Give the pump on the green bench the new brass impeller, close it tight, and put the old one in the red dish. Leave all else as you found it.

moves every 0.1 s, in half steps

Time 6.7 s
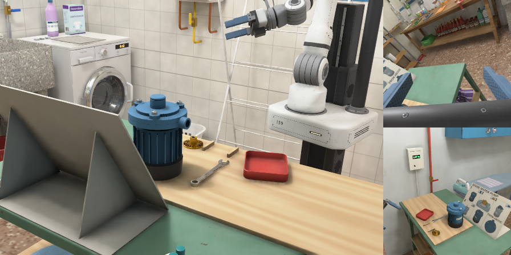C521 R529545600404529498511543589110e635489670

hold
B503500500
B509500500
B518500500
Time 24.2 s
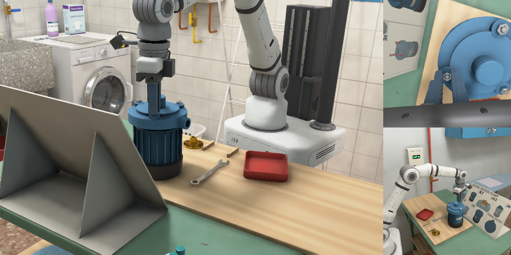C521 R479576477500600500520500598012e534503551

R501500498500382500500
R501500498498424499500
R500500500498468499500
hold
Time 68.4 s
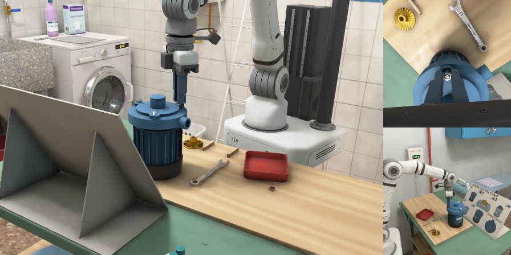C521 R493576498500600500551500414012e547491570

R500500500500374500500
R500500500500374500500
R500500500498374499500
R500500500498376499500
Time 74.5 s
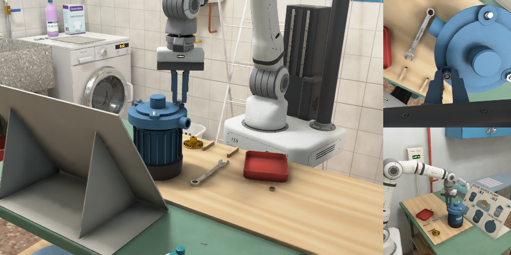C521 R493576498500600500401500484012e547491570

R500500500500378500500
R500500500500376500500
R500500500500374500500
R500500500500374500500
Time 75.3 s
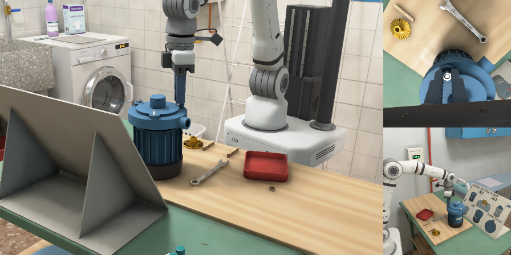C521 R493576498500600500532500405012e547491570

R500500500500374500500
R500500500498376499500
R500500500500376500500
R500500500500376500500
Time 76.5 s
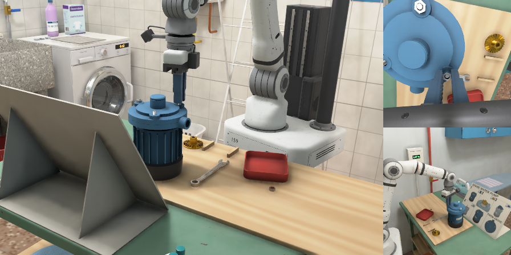C521 R493576498500600500520500598012e547491570

R500500500500376500500
R500500500500402500500
R500500500500448500500
R500500500500484500500
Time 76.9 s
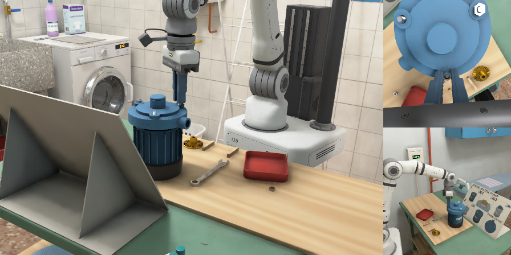C521 R493576498500600500456500590012e547491570

hold
hold
R500500500500500500510
R500500500500500500509
hold
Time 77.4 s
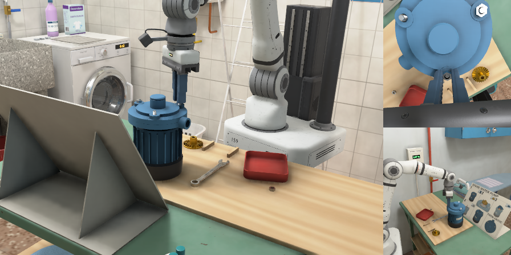C521 R493576498500600500455500589017e547491570

hold
R502500501500508500500
R502500501500548500500
R500500500500592500500
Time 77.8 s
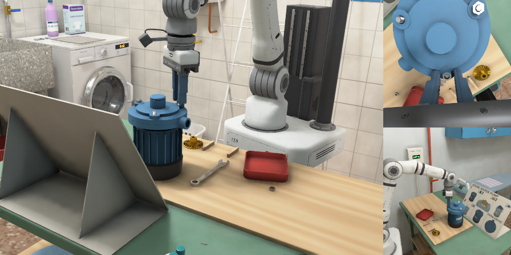C521 R493576498500600500466500594021e547491570

R500500500500620500500
R500500500500626500500
R500498500500626500500
R500498500500624500500
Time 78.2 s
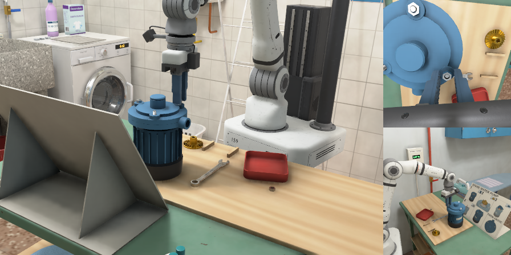C521 R493576498500600500548500588021e547491570

R500500500500624500500
R500500500500626500500
R500500500501626498500
R500500500501624498500
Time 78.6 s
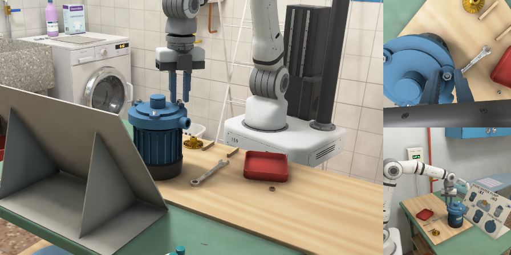C521 R493576498500600500598500520021e547491570

R500500500500624500500
R500500500502626501500
R502498501500626500500
R500500500500624500500
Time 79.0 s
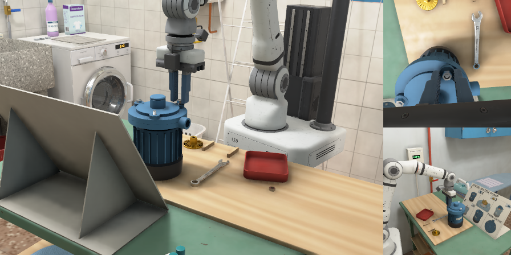C521 R493576498500600500578500438021e547491570

R500500500500624500500
R500500500500626500500
R500500500500626500500
R502498501500624500500
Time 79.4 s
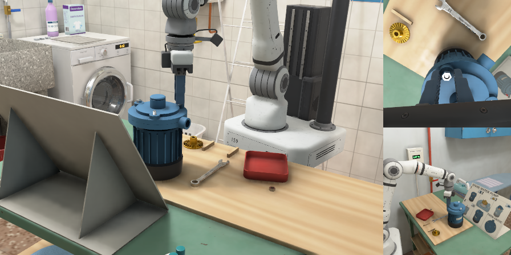C521 R493576498500600500502500400021e547491570

R500498500500624500500
R500500500500626500500
R500500500500626500500
R500500500500626500500
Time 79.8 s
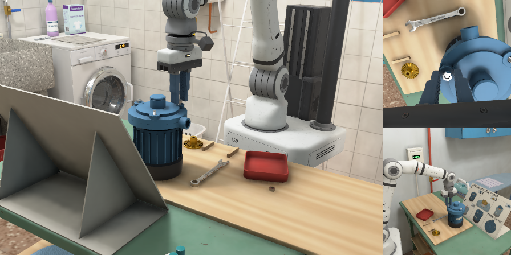C521 R493576498500600500433500426021e547491570

R500500500500624500500
R500500500500616500500
R500500500500576500500
R500500500500532500500
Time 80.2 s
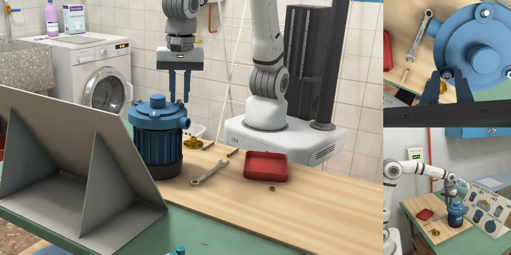C521 R493576498500600500400500503021e547491570

hold
hold
R502498501500500500479
hold
hold
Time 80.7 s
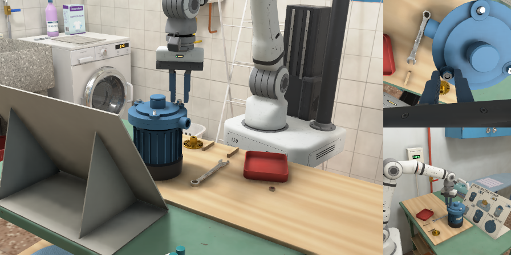C521 R494576498500600500400500506021e547491570

R500500500
hold
hold
R500500500500492500500
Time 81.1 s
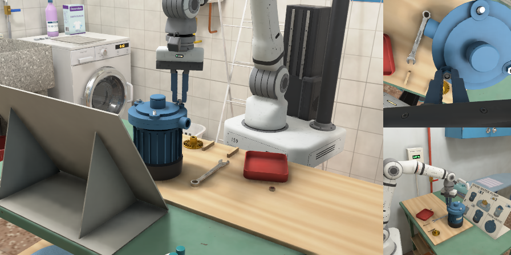C521 R493576498500600500400500505012e547491570

R500500500500452500500
R500500500500406500500
R500500500500380500500
R500500500500376500500
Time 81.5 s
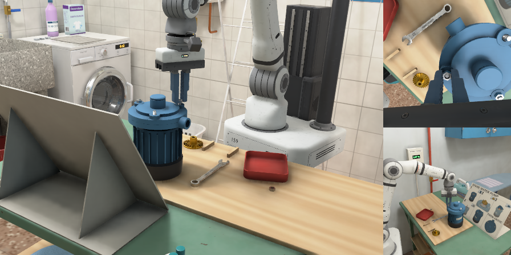C521 R493576498500600500417500445012e547491570

R500500500500376500500
R500500500500376500500
R500500500500374500500
R500500500500374500500
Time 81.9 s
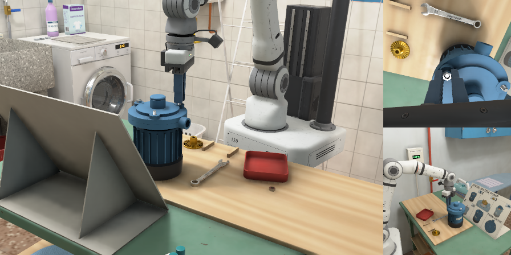C521 R493576498500600500489500401012e547491570

R500500500501374498500
R500500500501376498500
R500500500498376499500
R500500500498374499500
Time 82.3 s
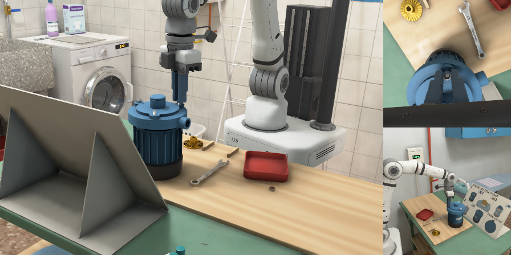C521 R493576498500600500560500420012e547491570

R500500500500374500500
R500500500500374500500
R500500500500376500500
R500500500500376500500
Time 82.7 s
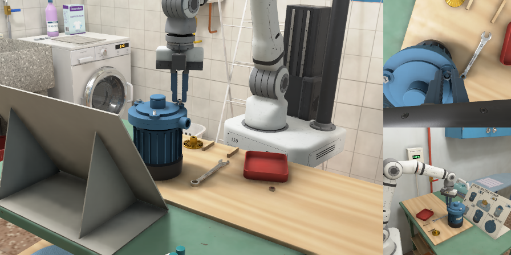C521 R493575498500600500600500495012e547491570

R500500500500374500500
R500500500500374500500
R500500500500376500500
R500500500498376499500
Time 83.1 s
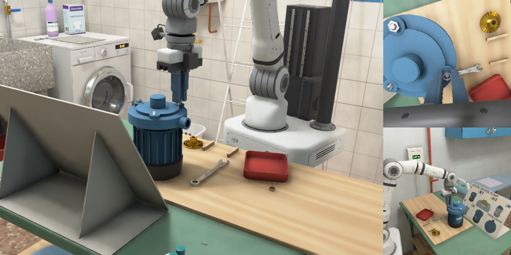C521 R493575498500600501568500573012e547491569

R500500500498374499500
R500500500498374499500
R500500500499374502500
R500500500500384500500
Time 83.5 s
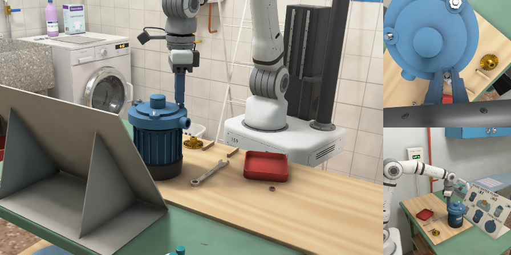C521 R493575498500600500476500597012e547491570

R500500500500424500500
R500500500500468500500
hold
hold
hold
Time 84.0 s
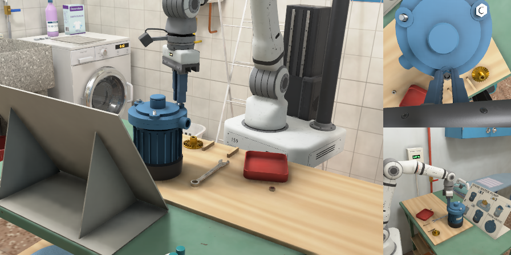C521 R493575498500600500455500589012e547491570

R500486500
R501470498500502500500
R510450492
R524448482500500500500
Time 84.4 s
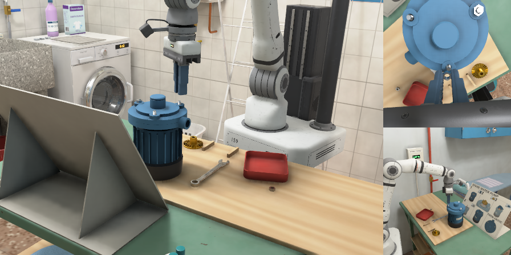C521 R495569497500600500455500589012e548491570

R549476463500492500500
R571518446500486500500
R583546435500482500500
R585554436498482499500
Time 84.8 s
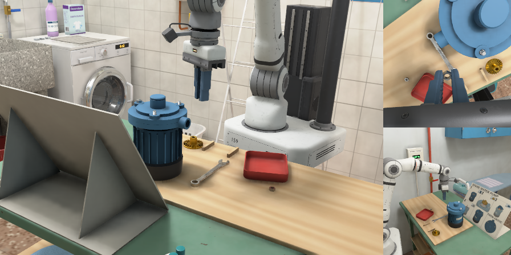C521 R509572487499600500447499585012e551491567

R583556440498484499500
R581558439498486499500
R581558439500486500500
R581560439501486498500
